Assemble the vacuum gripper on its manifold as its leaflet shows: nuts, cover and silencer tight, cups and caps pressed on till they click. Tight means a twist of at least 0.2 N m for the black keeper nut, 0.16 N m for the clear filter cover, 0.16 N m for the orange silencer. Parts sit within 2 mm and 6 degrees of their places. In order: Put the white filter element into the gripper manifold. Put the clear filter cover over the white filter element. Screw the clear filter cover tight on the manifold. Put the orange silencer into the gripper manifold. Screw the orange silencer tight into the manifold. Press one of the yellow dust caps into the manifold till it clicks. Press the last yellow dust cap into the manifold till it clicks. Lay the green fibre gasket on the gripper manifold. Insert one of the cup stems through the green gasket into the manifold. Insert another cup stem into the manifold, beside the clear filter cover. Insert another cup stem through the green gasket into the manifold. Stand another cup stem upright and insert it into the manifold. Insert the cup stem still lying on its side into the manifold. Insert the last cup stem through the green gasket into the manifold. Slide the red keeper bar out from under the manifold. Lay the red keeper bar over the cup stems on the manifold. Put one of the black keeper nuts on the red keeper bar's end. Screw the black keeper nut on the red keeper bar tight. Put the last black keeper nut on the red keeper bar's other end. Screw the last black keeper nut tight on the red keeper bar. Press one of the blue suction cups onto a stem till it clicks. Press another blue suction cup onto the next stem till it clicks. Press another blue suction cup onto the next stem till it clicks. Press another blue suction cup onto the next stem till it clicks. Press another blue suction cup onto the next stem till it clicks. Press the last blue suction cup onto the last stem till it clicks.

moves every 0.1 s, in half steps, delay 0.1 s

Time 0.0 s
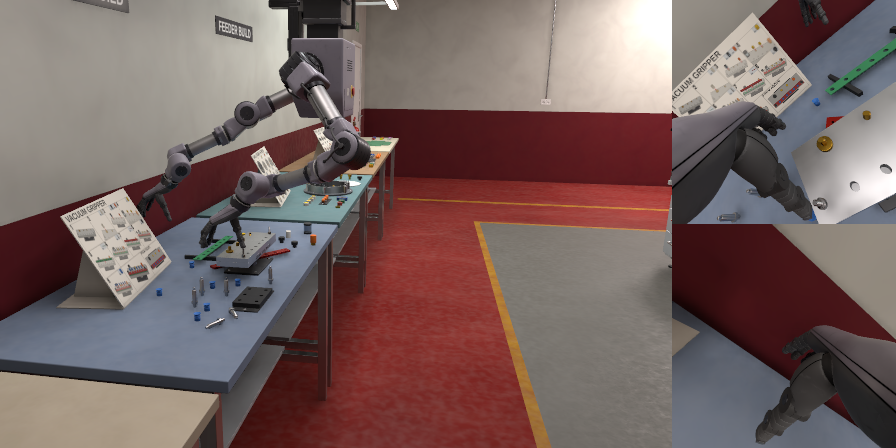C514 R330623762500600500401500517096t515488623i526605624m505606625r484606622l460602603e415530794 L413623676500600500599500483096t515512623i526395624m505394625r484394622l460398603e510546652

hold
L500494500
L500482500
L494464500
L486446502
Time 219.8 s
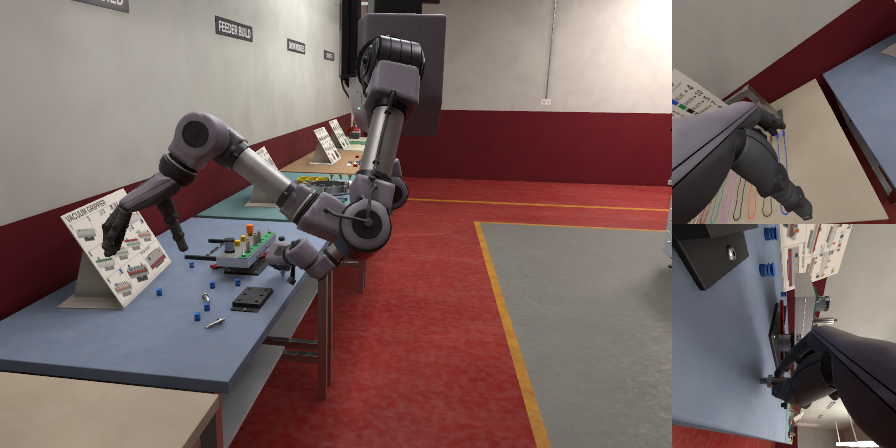C514 R457646687514560579408478532001t515535625i521558626m505544567r488541560l473539555e539575648 L417570488500600500600500509096t515512623i526395624m505394625r484394622l460398603e511563493

Rt500499500i500501500
Rt500499500i500501500
Rt500496500i500504500
Rt500493500i500507500m500500503r500500502l500499502
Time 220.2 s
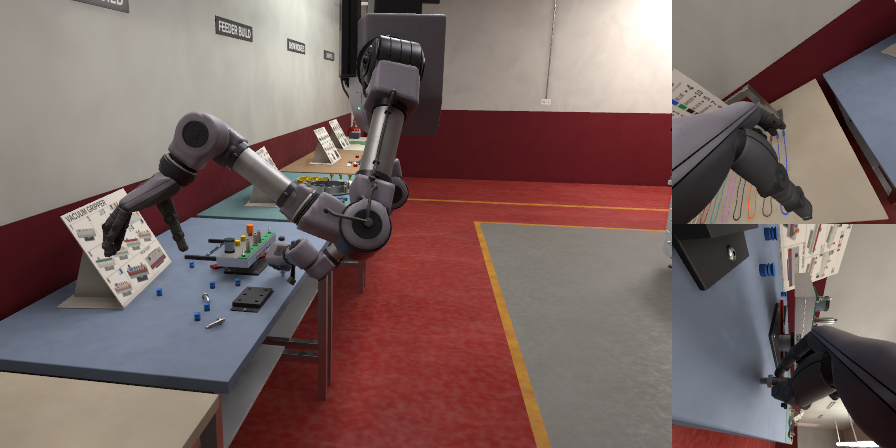C514 R457646687514560579408478532004t515533625i521559626m505544567r488541560l473539555e539575648 L417570488500600500600500509096t515512623i526395624m505394625r484394622l460398603e511563493

Rt500492499i501508499m500500505r500499504l500499503
Rt500495499m500500505r500499504l500499504
Rm500500504r500499503
Ri500501500r500500502
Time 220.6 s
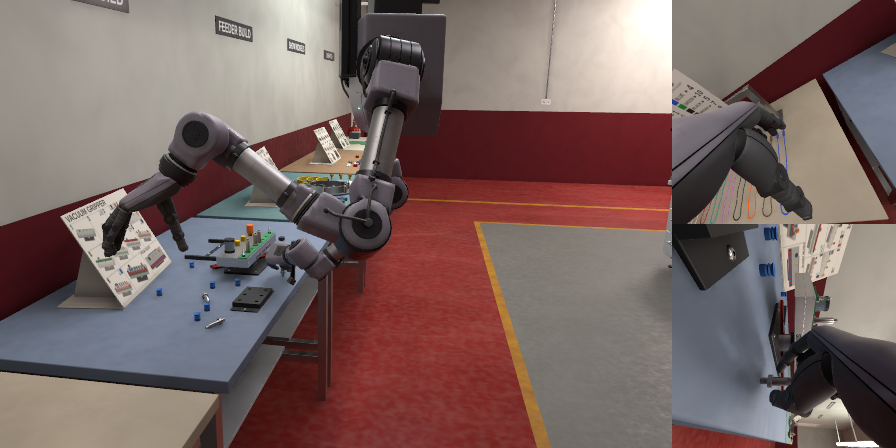C514 R457646687514560579408478532015t515526624i522567625m505544572r489540564l473538558e539575648 L417570488500600500600500509096t515512623i526395624m505394625r484394622l460398603e511563493

hold
Rm500500501
hold
hold
Rl500500501
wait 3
R500500500499500501500
R501498501490500504500
R501496504479500504500
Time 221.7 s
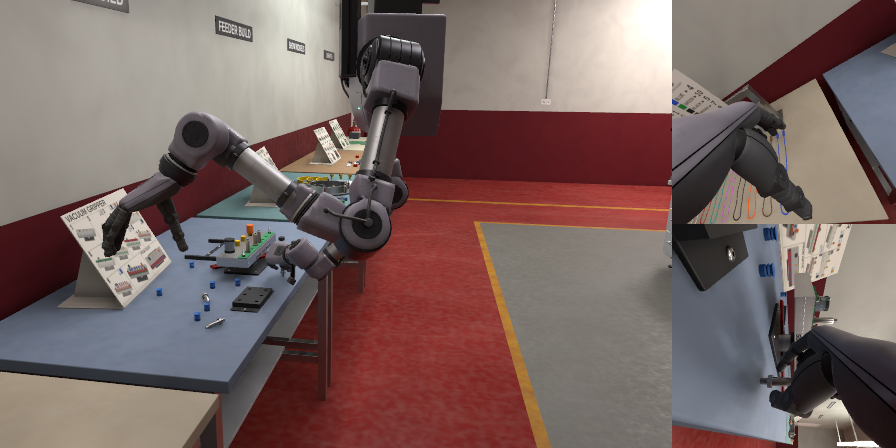C514 R457646687513560579408478532015t515526624i522568626m505544574r489540566l473538560e539575648 L417570488500600500600500509096t515512623i526395624m505394625r484394622l460398603e511563493

R501496507469500505500
R500494508462500506500
R503494509459500506500
R503494509457500507500
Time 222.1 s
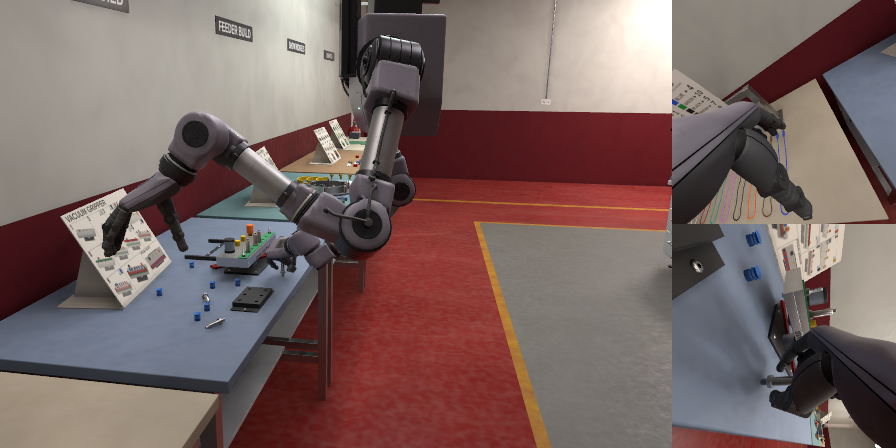C514 R457645687511577562409483537015t515525624i522568626m505544574r489540566l473538560e544573651 L417570488500600500600500509096t515512623i526395624m505394625r484394622l460398603e511563493

R501494510457498507500
R500496508457498507500
R503496509457500507500
R503498509459500506500
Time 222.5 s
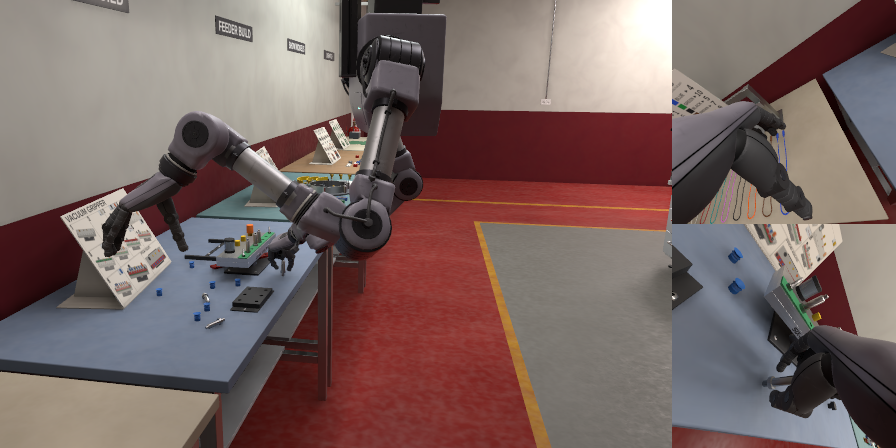C514 R457645688506592539409489540015t515525624i522568626m505544574r489540566l473538560e550570659 L417570488500600500600500509096t515512623i526395624m505394625r484394622l460398603e511563493

R503498509457500507500
R500498508459500506500
R501498507467500503500
R501498504477500502500
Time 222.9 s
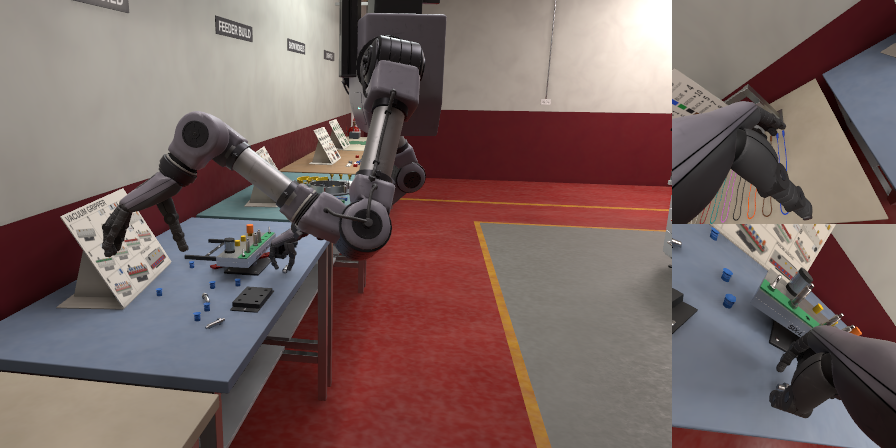C514 R457645689501600507409498542015t515525624i522568626m505544574r489540566l473538560e554566671 L417570488500600500600500509096t515512623i526395624m505394625r484394622l460398603e511563493

R501500501489500503500
hold
hold
R500500500
R500500503497498500500t500501500i500498500
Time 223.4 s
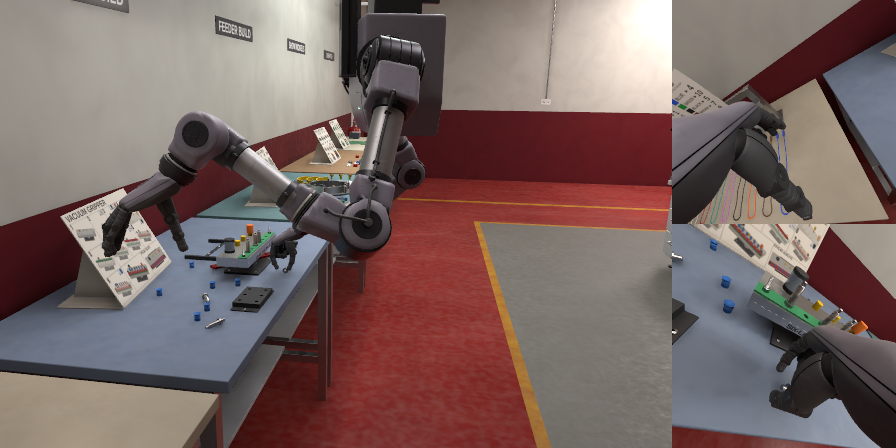C514 R457645689500600500409500542015t515525624i522568626m505544574r489540566l473538560e554564676 L417570488500600500600500509096t515512623i526395624m505394625r484394622l460398603e511563493

R501500507493494501500t500502500i500497499l500500499
R501498513489490503500t500499500i500499500
R502498517486486502500
R501498518483484502500t500503500i500497500m500500499
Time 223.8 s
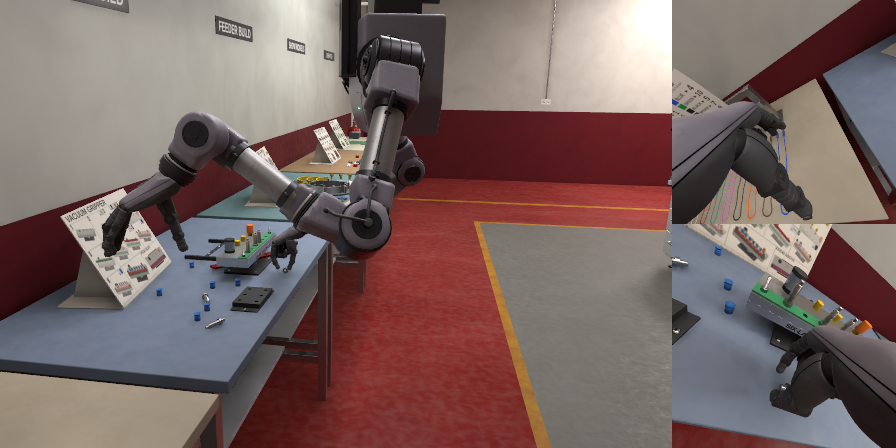C514 R458645690499600494407501537014t515526624i522566625m505544574r489540566l473538559e554562680 L417570488500600500600500509096t515512623i526395624m505394625r484394622l460398603e511563493

R501498518482484501500t500508499i499492498m500500497r500500497l500500497
R502498520482484501500t500499500i500501500m500499500r500500499l500499500
R502498520479486501500t500499501i500503501m500500501r500500501l500500501
R501498521479486501500t500497501m500500502
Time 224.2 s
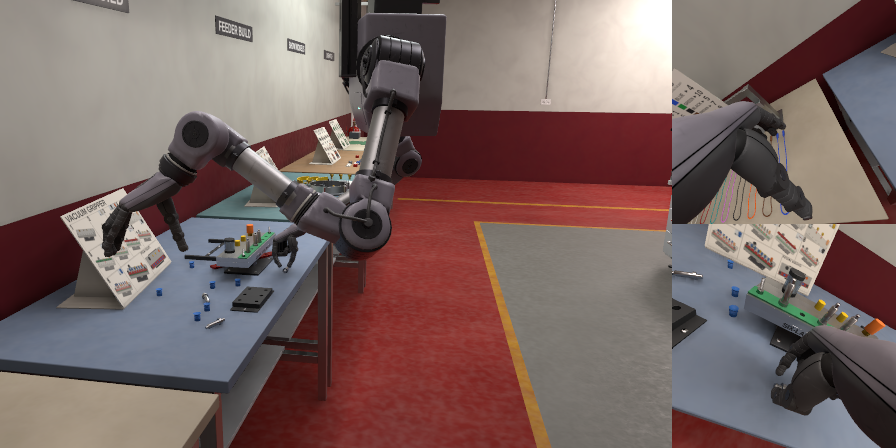C514 R458645694499598481404504526010t515529624i522563625m505543573r489540564l473537558e553557691 L417570488500600500600500509096t515512623i526395624m505394625r484394622l460398603e511563493

R501498521477488499500
R501500521477490499500
R504500521477496499500
R504502521477502499500
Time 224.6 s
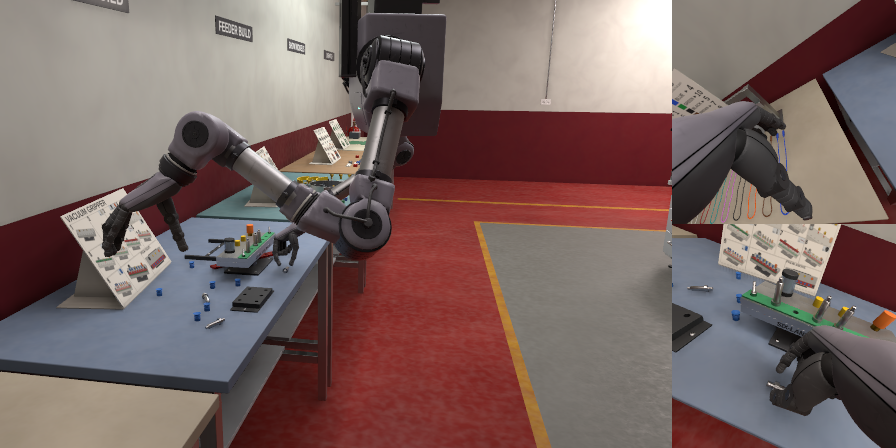C514 R458644698501594466402507517013t515527625i522566626m505544574r489540566l473538559e548550703 L417570488500600500600500509096t515512623i526395624m505394625r484394622l460398603e511563493

R504502524476506498500
R502502523476508498500
R504502521476512498500
R505504520479514498500
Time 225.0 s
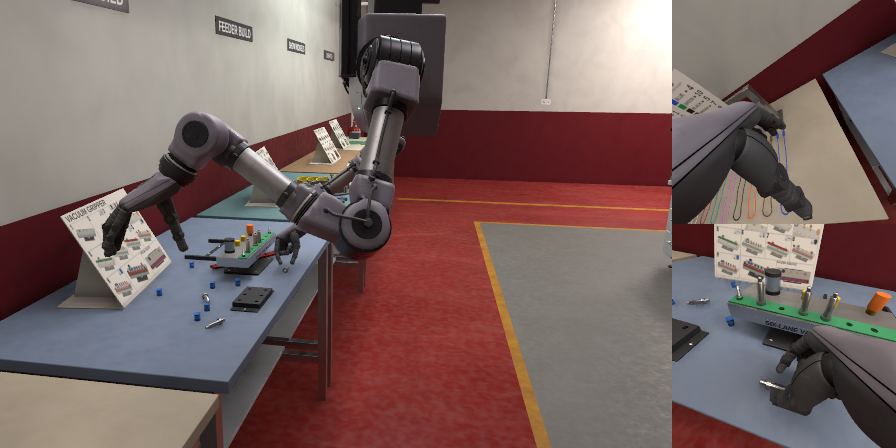C514 R459645701500588453402510519013t515527625i522566626m505544574r489540566l473538559e542545711 L417570488500600500600500509096t515512623i526395624m505394625r484394622l460398603e511563493

R505504520477514499500
R504504518477514499500
R502502517482514501500
R501502513484512501500
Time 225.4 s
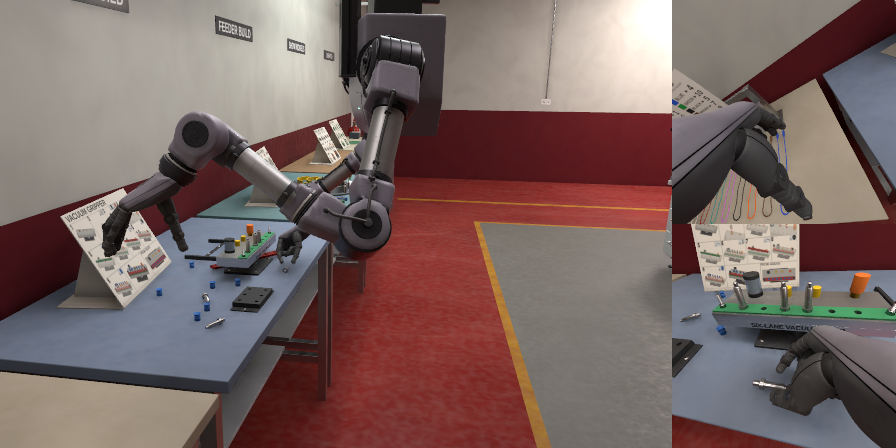C514 R460645705494579439405514528013t515527625i522566626m505544574r489540566l473538559e537542715 L417570488500600500600500509096t515512623i526395624m505394625r484394622l460398603e511563493

R503500509
hold
hold
hold
R499504496
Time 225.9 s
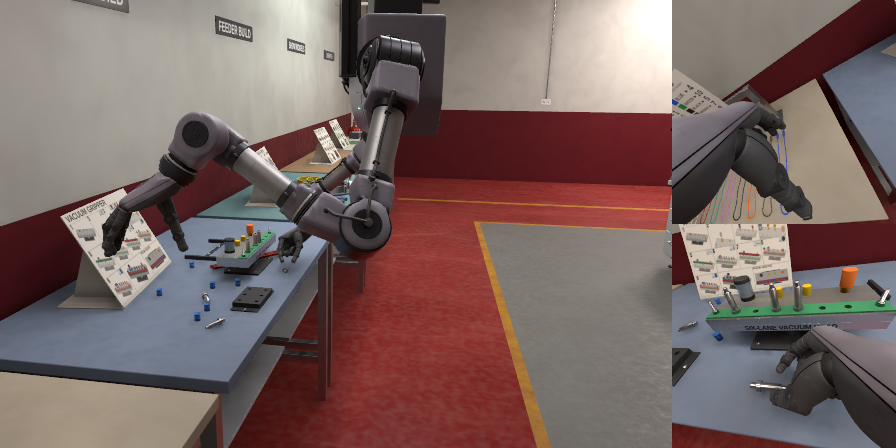C514 R460645706491576435406516531013t515527625i522566626m505544574r489540566l473538559e535542715 L417570488500600500600500509096t515512623i526395624m505394625r484394622l460398603e511563493

R499508493
R496514487
R496520484
R496522482
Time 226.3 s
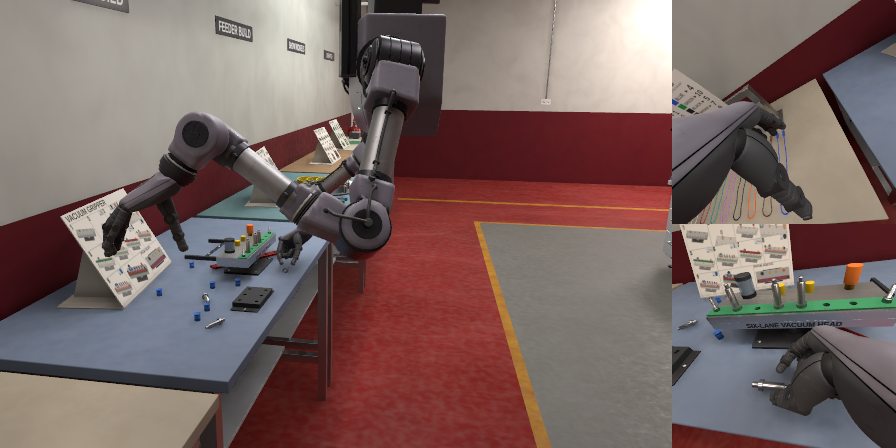C514 R459647705491576435406516531013t515527625i522566626m505544574r489540566l473538559e535544714 L417570488500600500600500509096t515512623i526395624m505394625r484394622l460398603e511563493

R499520482
R500514486
R500510492
hold
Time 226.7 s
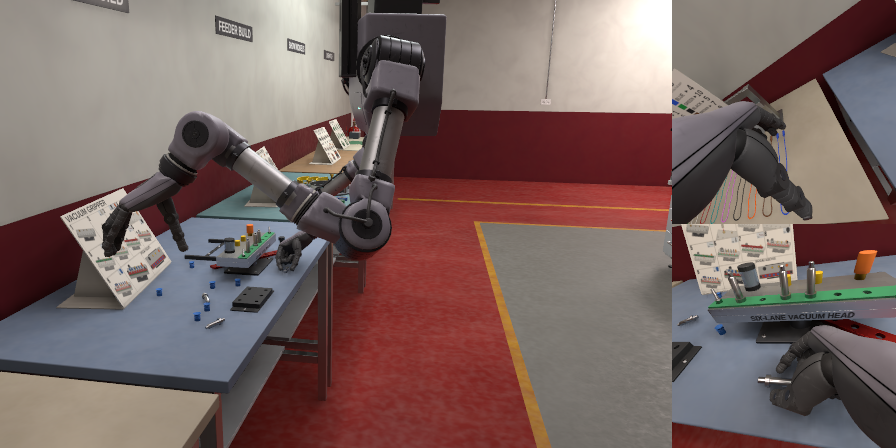C514 R459651702491576435406516531013t515527625i522566626m505544574r489540566l473538559e535549710 L417570488500600500600500509096t515512623i526395624m505394625r484394622l460398603e511563493

hold
Rt500503500i500499500
Rt500506500i500495500
R501504499499500499500t500506500
Rt500505500i500495500
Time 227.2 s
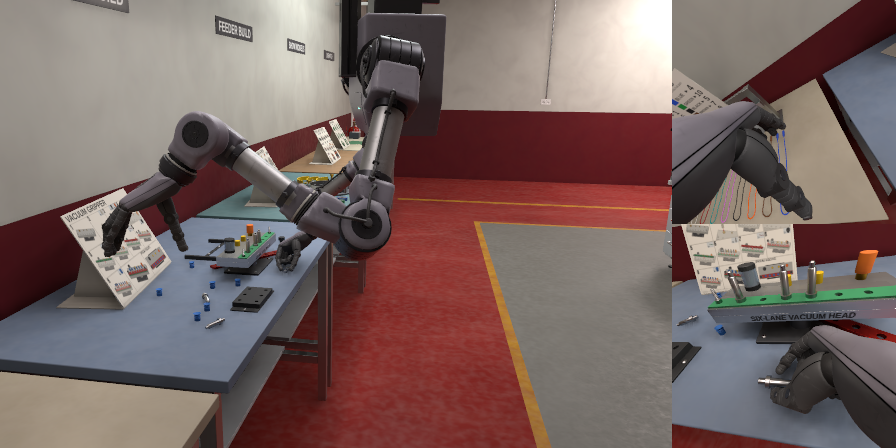C514 R459651701491576435406515531009t515530625i522564626m505544574r489540566l473538559e535549709 L417570488500600500600500509096t515512623i526395624m505394625r484394622l460398603e511563493

Rt500505500i500495500
Rt500505500i500495500
Rt500506500i500494500
Rt500503499i500498499
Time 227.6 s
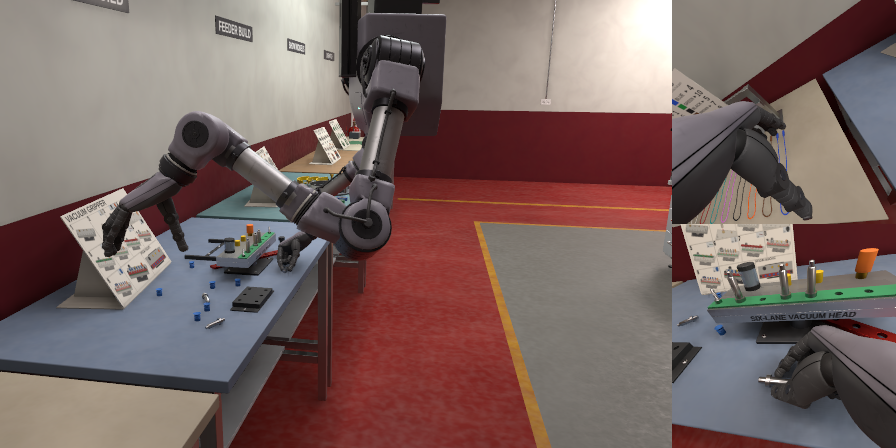C514 R459651701491575435406516531002t516534625i521558626m505544574r489540566l473538559e535549709 L417570488500600500600500509096t515512623i526395624m505394625r484394622l460398603e511563493

Rt500508497i500494497m500500499r500500499l500500499
Rt500511496i499491496m500500497r500500497l500500497
R501502499
Rm500500497r500500497
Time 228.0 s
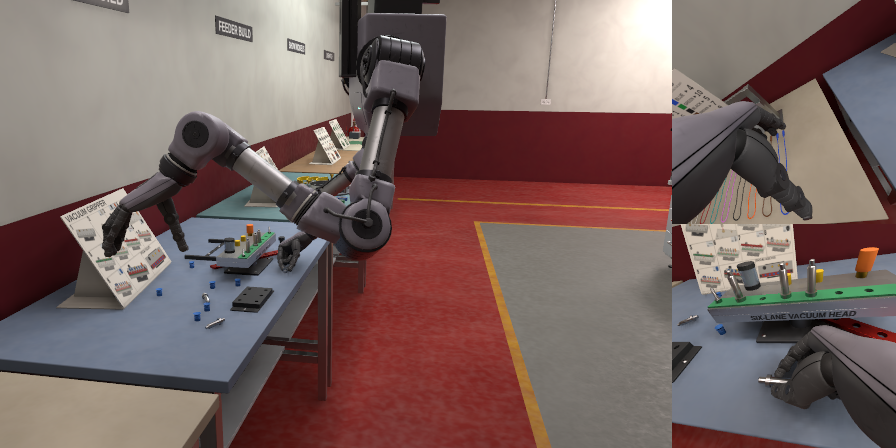C514 R459651701492575435406516531000t516535625i521557625m505544572r489540564l473538557e535549709 L417570488500600500600500509096t515512623i526395624m505394625r484394622l460398603e511563493

Rm500500497r500500497l500500498
hold
Rm500500497r500500497l500500498
R500500500
R500488500m500500497r500501497l500501498
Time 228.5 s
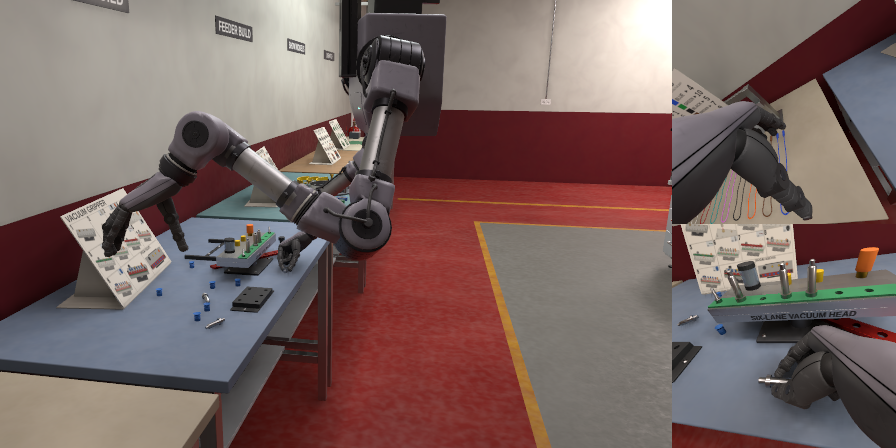C514 R459651701492575435406516531000t516535625i521556625m505544568r489540560l473538555e535549709 L417570488500600500600500509096t515512623i526395624m505394625r484394622l460398603e511563493

R500476500
R499470501t502508498i500493498m500500497r500501498l500501498
R500472497500498500500t503505499i500495499m500501498r500501499l500501499
R501474475494490497500t503504499m500501500r500501500
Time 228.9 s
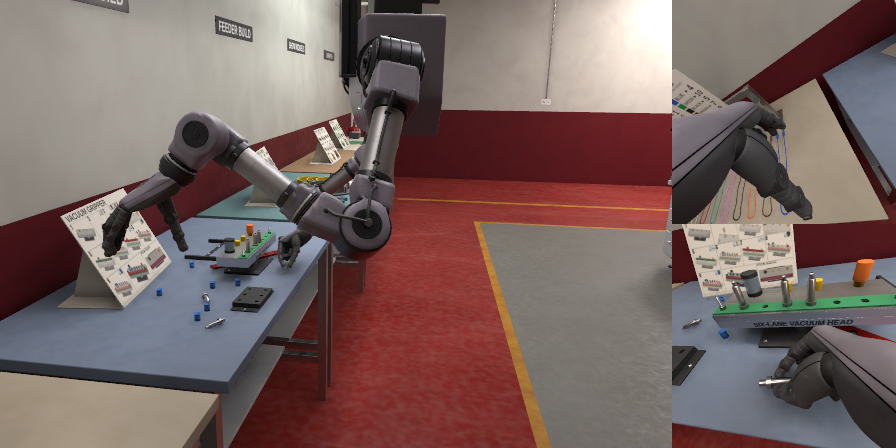C514 R459646701492575435406516531000t514536624i521557626m505544565r488541557l473539553e537546712 L417570488500600500600500509096t515512623i526395624m505394625r484394622l460398603e511563493

R501478446487480495500m500500502r500500502l500500501
R505472415483464488500
R514464396482452481500
R525458396486444474500t501506498i499494497m500500501l500500501
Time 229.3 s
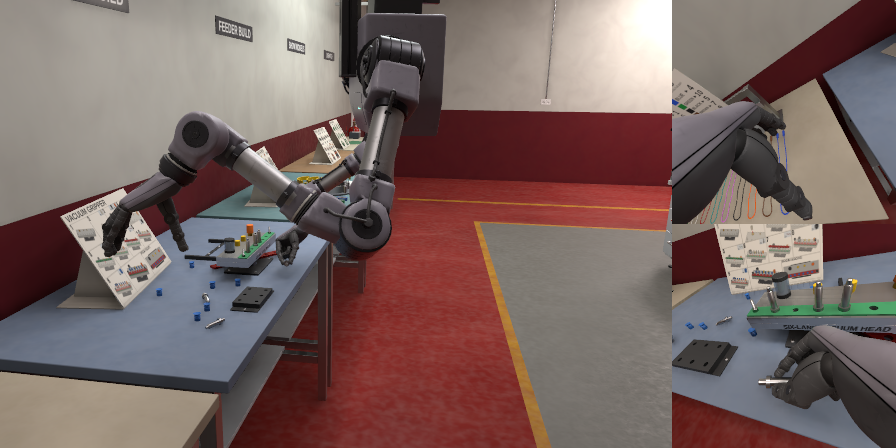C514 R461641688509570429404524512000t515535625i521557626m505544566r488541559l473539553e537544713 L417570488500600500600500509096t515512623i526395624m505394625r484394622l460398603e511563493

R536458410495444469500t501507498i499493497
R540458434508448465500t501508498i499492497m500500499r500500499l500500499
R538462458519456465500t501509498m500500498r500501498
R532462481530466468500t502509498i499491497m500500497l500501498
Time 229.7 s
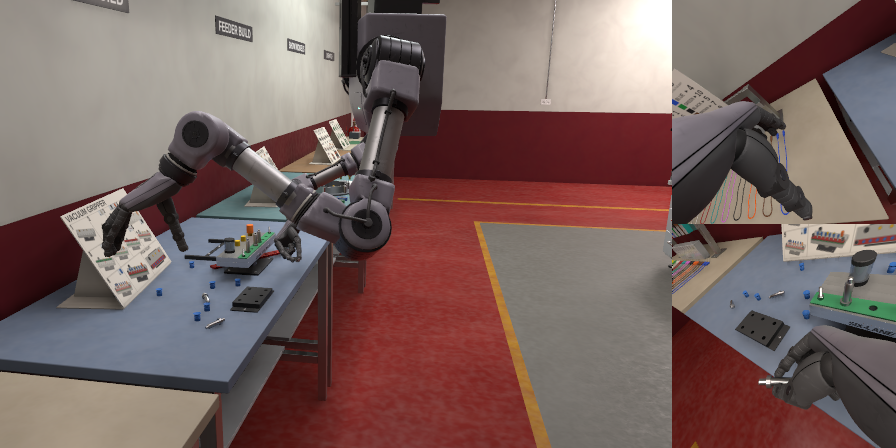C514 R468633673544563436411542480000t515535624i521557626m505544567r488541559l473539554e536547711 L417570488500600500600500509096t515512623i526395624m505394625r484394622l460398603e511563493

R524462496540474473500r500501498
R517462512547482480500m500501498l500501499
R509458519553490486500
R505456523552500494500
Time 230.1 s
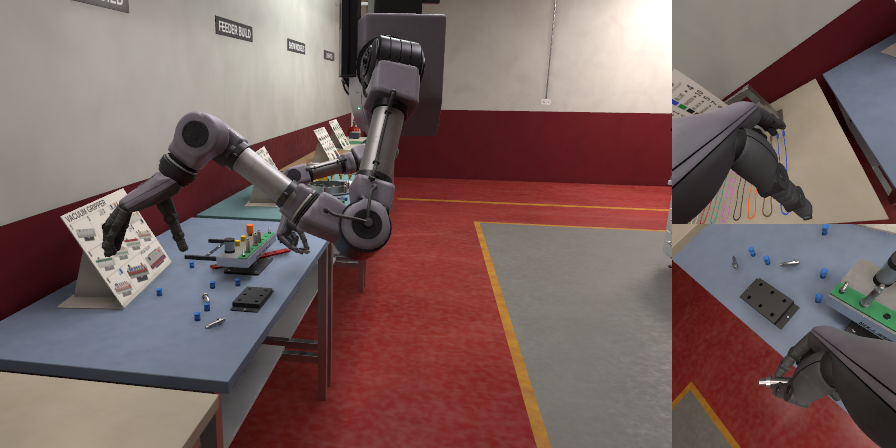C514 R475624673567566468426565481000t514536625i521557626m505545564r488543557l472540552e537550708 L417570488500600500600500509096t515512623i526395624m505394625r484394622l460398603e511563493

R501452524554508501500
R499452525551514510500
R498452521546518517500
R500454517539520526500
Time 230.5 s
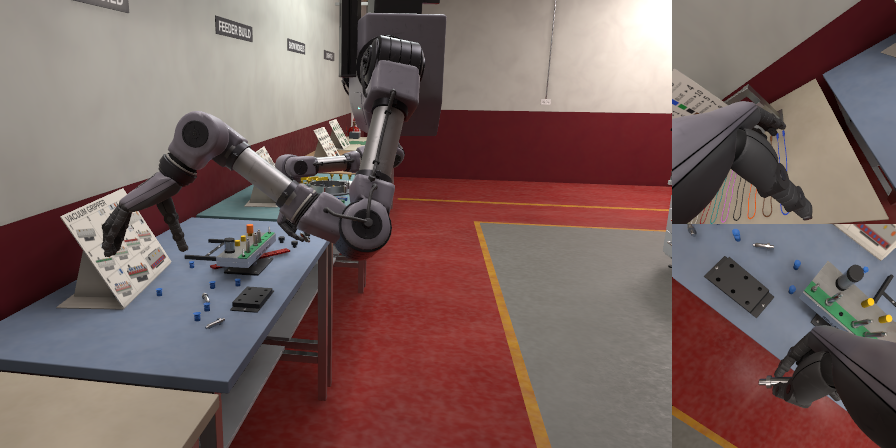C514 R475615679564576489424564510000t514536625i521557626m505545563r488543556l472540551e541553704 L417570488500600500600500509096t515512623i526395624m505394625r484394622l460398603e511563493

R500456511533520532500
R503462509527516537500
R503468506523510542500
R504476504520502544500
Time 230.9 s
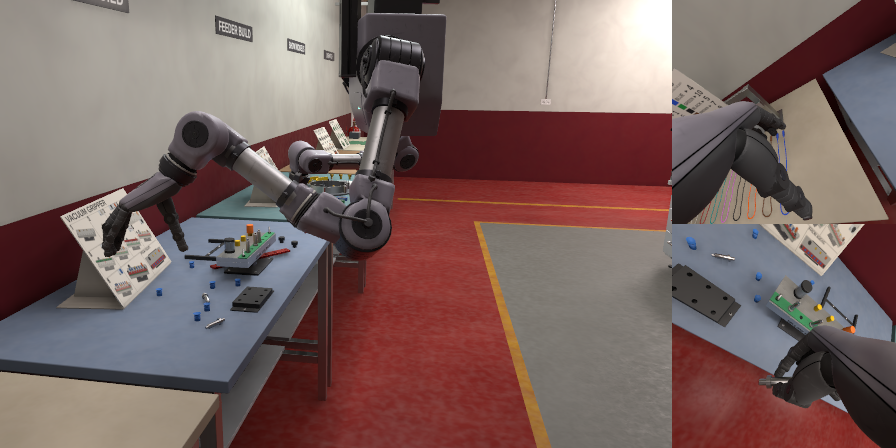C514 R474607681543590500414540532000t515536625i521557626m505545563r488543556l472540551e551553697 L417570488500600500600500509096t515512623i526395624m505394625r484394622l460398603e511563493

R506484506520494544500
R505496509524488540500t503509497r500500499l500500499
R507508510527482535500
R507524513533480526500
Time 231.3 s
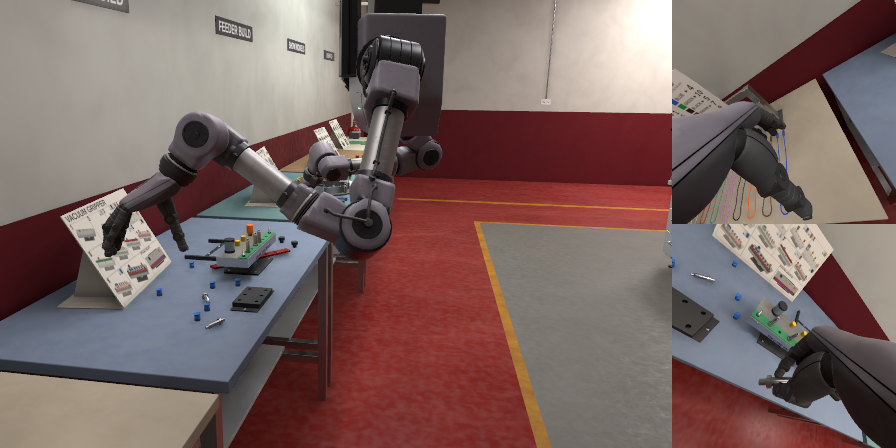C514 R473604684515598516406509532000t515536625i521557626m505545563r488543556l472540551e568550685 L417570488500600500600500509096t515512623i526395624m505394625r484394622l460398603e511563493

R507538516539480518500
R500552517544486508500
R488558517545494501500
R476556515545502495500t502507498i499492497
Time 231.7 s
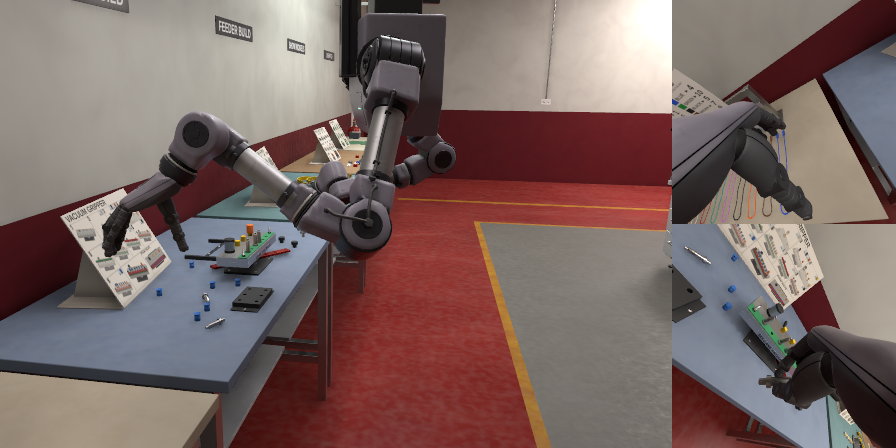C514 R473612688502590543403492521000t515536624i521557626m505545563r488543555l472540551e575551670 L417570488500600500600500509096t515512623i526395624m505394625r484394622l460398603e511563493

R464550512545510495500t502504499i499494498m500500501r500500502l500500501
R449538504547518497500m500499502r500499503l500499502
R436526497545522498500i499495498m500499503r500499503l500499503
R437508489538518502500t502506499i500494498m500499503r500499502
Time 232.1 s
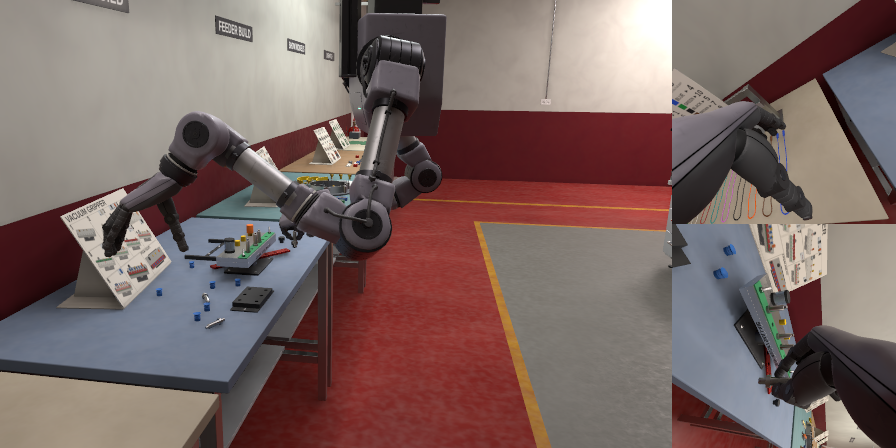C514 R467621691509574567404488525001t516535625i521557626m505545564r488542557l472540551e563564656 L417570488500600500600500509096t515512623i526395624m505394625r484394622l460398603e511564493

R447500485530514505500t501507498i499493497
R471510489517508503500t501508497i499492497m500501500
R489530497t501509497m500500498r500501499l500500499
R501554501t501508498
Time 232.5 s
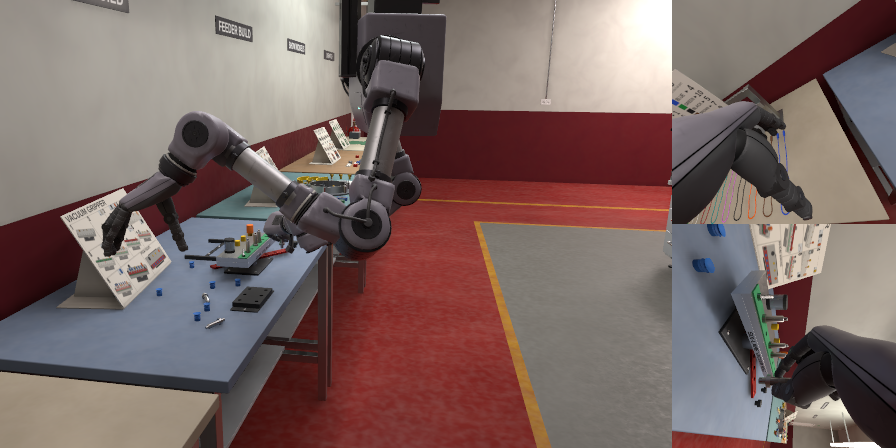C514 R456622689515558580407480532000t516535624i521557625m505544566r488541559l472539554e548572648 L417570488500600500600500509096t515512623i526395624m505394625r484394622l460398603e511564493

R501570501t502505499i500495498m500500499
R500578500m500500501r500499501l500500501
R500576500t502506498m500500502
R500556500t501507498i499493498
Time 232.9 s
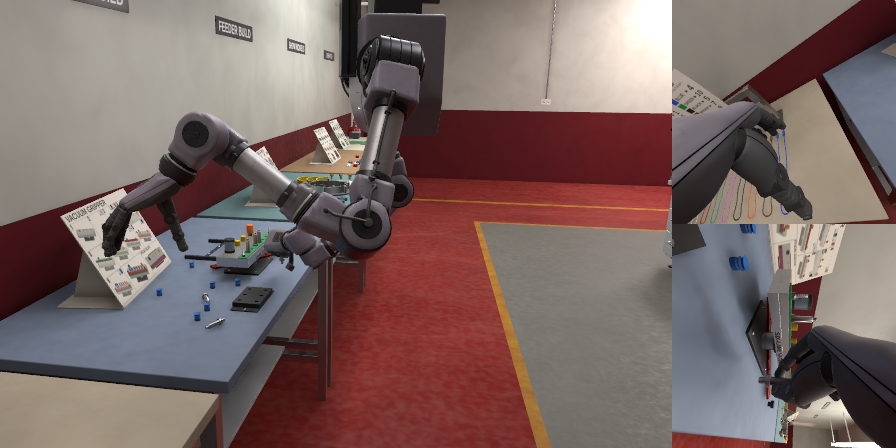C514 R456635689515557580407480532001t516535625i521557625m505544565r488542558l472539553e543574649 L417570488500600500600500509096t515512623i526395624m505394625r484394622l460398603e511563493

R500534500t501508498m500501500
R500516500i499491497m500500498r500501499l500500499
R500506500t501505499i499494498m500500499
Ri499495498m500499500
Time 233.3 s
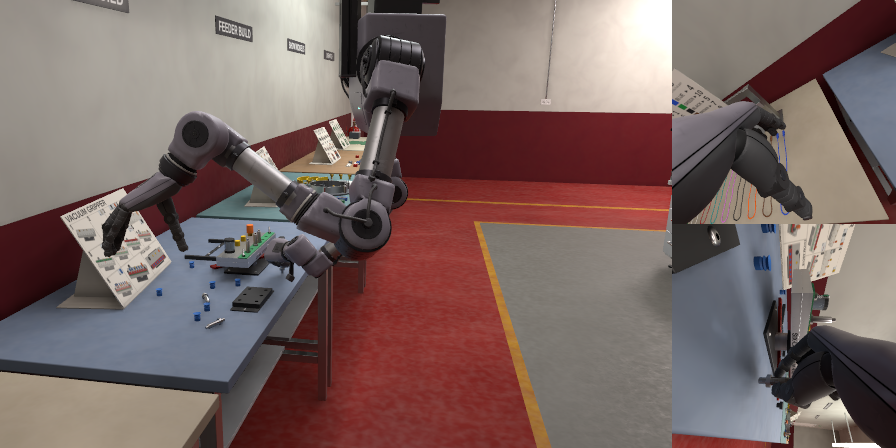C514 R456643689515558580407480532000t516535625i521557626m505544565r488542559l472539553e539575649 L417570488500600500600500509096t515512623i526395624m505394625r484394622l460398603e511563493

R500500500m500500502r500499501l500500501
Rr500499502
R500502500
R500504500
R500506500
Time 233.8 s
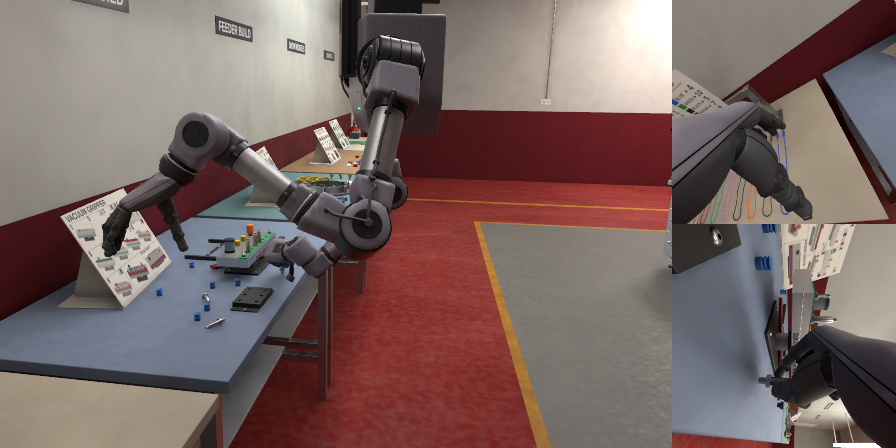C514 R456644689515558580407480532001t516535625i521557626m505544567r488541560l472539554e539575649 L417570488500600500600500509096t515512623i526395624m505394625r484394622l460398603e511563493

R500506500499500501500
R500504500
R500502500
R500502500
